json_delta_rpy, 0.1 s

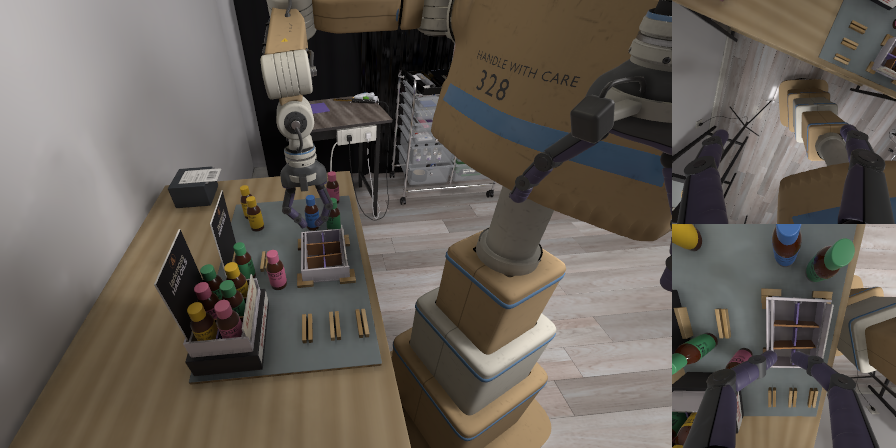R 360 -246 133, -1 5 -100, -92 40 3, 16, tips 0 -16 146, 0 16 147. L 242 192 376, 0 0 -100, 0 -100 0, 126, tips 0 75 146, 0 -74 147. Base. Camera 564 300 591, -34 -70 -63, -88 47 -4

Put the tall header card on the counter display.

{"right": {"position": {"x": 18.1, "y": -8.0, "z": 11.6}, "rotation": {"roll": 0.7, "pitch": -0.9, "yaw": 0.0}}}
